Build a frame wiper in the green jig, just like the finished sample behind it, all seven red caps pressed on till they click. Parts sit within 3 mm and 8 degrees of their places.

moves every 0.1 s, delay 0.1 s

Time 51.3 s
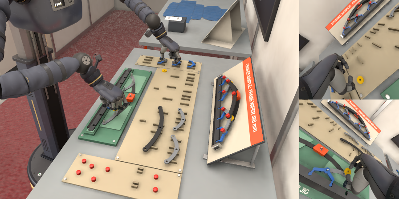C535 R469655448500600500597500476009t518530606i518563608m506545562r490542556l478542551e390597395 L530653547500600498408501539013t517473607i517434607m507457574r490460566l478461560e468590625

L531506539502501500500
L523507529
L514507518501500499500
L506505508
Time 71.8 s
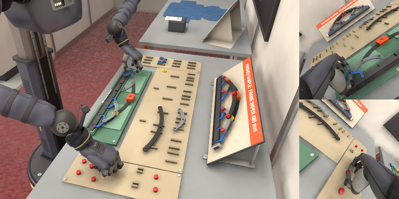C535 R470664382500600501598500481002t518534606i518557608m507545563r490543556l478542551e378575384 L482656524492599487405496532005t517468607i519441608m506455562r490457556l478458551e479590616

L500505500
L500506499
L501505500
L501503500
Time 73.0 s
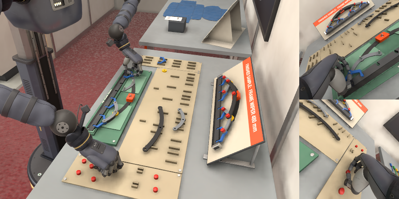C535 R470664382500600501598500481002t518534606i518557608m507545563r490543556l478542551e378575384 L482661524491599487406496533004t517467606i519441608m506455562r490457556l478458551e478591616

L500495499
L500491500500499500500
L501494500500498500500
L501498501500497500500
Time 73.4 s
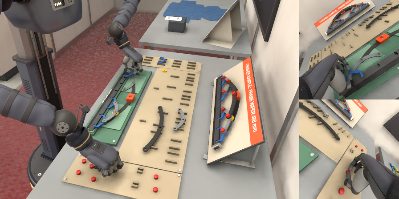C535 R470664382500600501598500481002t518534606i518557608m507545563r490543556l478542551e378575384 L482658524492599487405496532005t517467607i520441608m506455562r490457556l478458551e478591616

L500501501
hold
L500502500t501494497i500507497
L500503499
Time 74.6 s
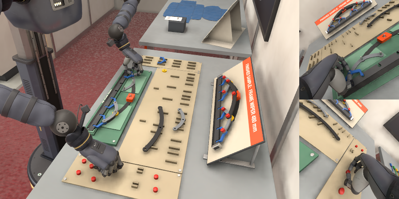C535 R470664382500600501598500481002t518534606i518557608m507545563r490543556l478542551e378575384 L482660524492599486405496530004t517467606i518441609m506455562r490457556l478458551e478592616

L500492500e504496499
L500493499500502500500
L500497499500504500500
L500501499500504500500
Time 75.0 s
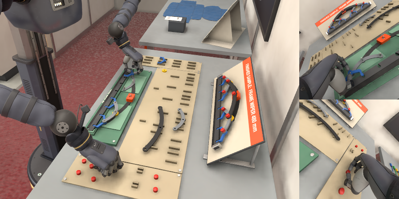C535 R470664382500600501598500481002t518534606i518557608m507545563r490543556l478542551e378575384 L482658524492599487405496532004t517467607i518441608m506455562r490457556l478458551e479590616

L500502500
L500502500
L500503500
L500505499
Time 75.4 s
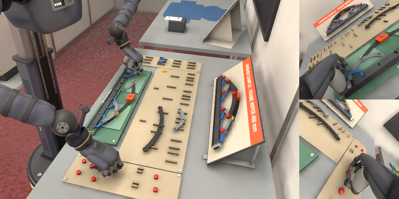C535 R470664382500600501598500481002t518534606i518557608m507545563r490543556l478542551e378575384 L482659524491599487406496534004t517467607i518441608m506455562r490457556l478458551e479590616

L500506500
hold
hold
hold
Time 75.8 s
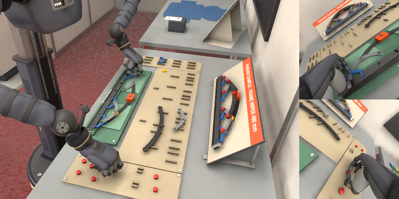C535 R470664382500600501598500481002t518534606i518557608m507545563r490543556l478542551e378575384 L482661524491599487406496534004t517467607i518441608m506455562r490457556l478458551e478591616

L500492500
L501485501501500499500
L500486501502501494500
L498492499502501490500
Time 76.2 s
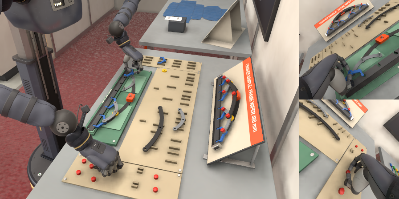C535 R470664382500600501598500481002t518534606i518557608m507545563r490543556l478542551e378575384 L483656525495599489406499534004t517467607i518441608m506455562r490457556l478458551e479590616

L498496498501501493500
hold
hold
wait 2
L501502500500499500500
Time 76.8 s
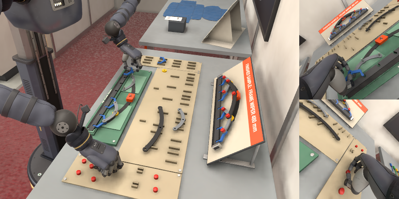C535 R470664382500600501598500481002t518534606i518557608m507545563r490543556l478542551e378575384 L482655524501599489407505535004t517467607i518441608m506455562r490457556l478458551e478592615

L502504501500499501500
L501506500500499501500
L500506500
L499505499
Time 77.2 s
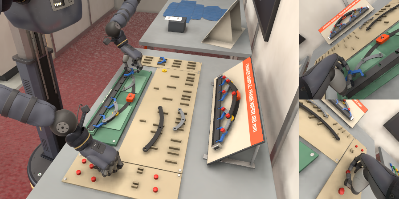C535 R470664382500600501598500481002t518534606i518557608m507545563r490543556l478542551e378575384 L483657525500599489406504534004t517467607i518441608m506455562r490457556l478458551e478592615

L498504499
L499504499
L500504500
L500504500
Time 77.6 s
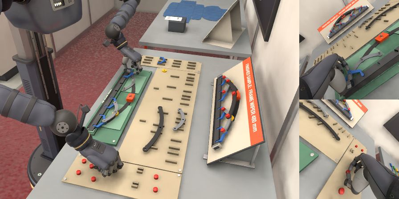C535 R470664382500600501598500481002t518534606i518557608m507545563r490543556l478542551e378575384 L482659524500599489406504534004t517467607i518441608m506455562r490457556l478458551e477593615

L500505500
hold
L500501500
hold
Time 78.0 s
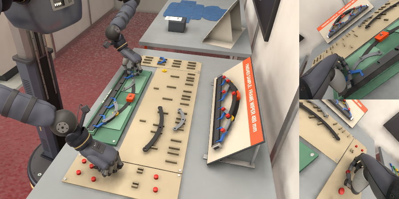C535 R470664382500600501598500481002t518534606i518557608m507545563r490543556l478542551e378575384 L482660524500599489406504534004t517467607i518441608m506455562r490457556l478458551e477594615

hold
R500494500 L500500500t500497498i501504498
R500487503 Lt500501500i500501500
R500480518 L500499500t500502500i500498500
R499477537499501500500 L500497501t500504501i499497500
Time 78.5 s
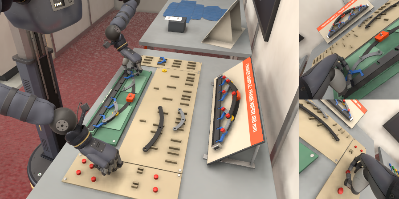C535 R470662383500600501598500481002t518534606i518557608m507545563r490543556l478542551e377574383 L482660524500599490406504534004t517467607i518441609m506455562r490457556l478458551e477594615

R499481553e497502501 L500491501t500504500i499494500m500500501
R499487561500501500500e503507502 L502485504t500504500i499493500m500501505r500501502l500500503
R499492564e508514504 L513484514501499500500m500501506r500502506l500501504
R499494565501501500500e513519506 L526486526502498500500i500498499m500500506r500502505l501503506
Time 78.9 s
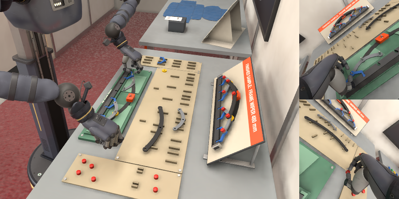C535 R469654404500600500598500480002t518534606i518557608m507545563r490543556l478542551e375575384 L482656525500599490406504534012t517472607i517436608m506455564r490457556l478458551e478592616

R499496565 L535490535502497500500m500500506r501502504l501502503
R498498565500501501500 L538495540502497500500m500501505r501502503l500500502
R498500565500502501500 L540499542503497500500m500501504r500501503l500500502
R498502564e531535521 L540501541503497500500
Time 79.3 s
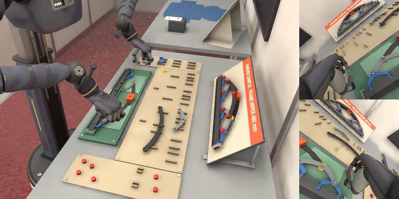C535 R468652436500600500598500478002t518534606i518557608m507545563r490543556l478542551e385589390 L498652542501600493405503530013t517473607i517434608m506456573r491461563l478460557e476572629

R499504559500501500500e531533524 L540502540503497500500r500499503l501501503
R499504552 L539503540503497500500r500499502l501500501
R499506539 L535505536502497500500l501500501
R499507525 L529507530502498500500
